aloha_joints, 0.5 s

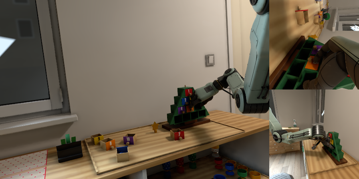R joints 97 33 76 57 -94 -132, 188 -659 138, 37 -65 -67, 87 50 0, 41, tips 20 15 149, 20 97 150, 8 52 90, -13 48 79. Torso joints 618. Base. Camera 372 509 391, 16 -98 -10, -98 -15 -10
[1.701, 0.577, 1.322, 0.996, -1.641, -2.302, 0.35, 0.020, 0.015, 0.149, 0.020, 0.097, 0.150, 0.008, 0.052, 0.090, -0.013, 0.048, 0.079, 0.618, 0.000, 0.000, 0.000]

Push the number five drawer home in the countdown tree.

[1.712, 0.542, 1.378, 1.008, -1.656, -2.293, 0.31, 0.020, 0.020, 0.149, 0.020, 0.091, 0.150, 0.008, 0.052, 0.090, -0.013, 0.048, 0.079, 0.618, 0.000, 0.000, 0.000]
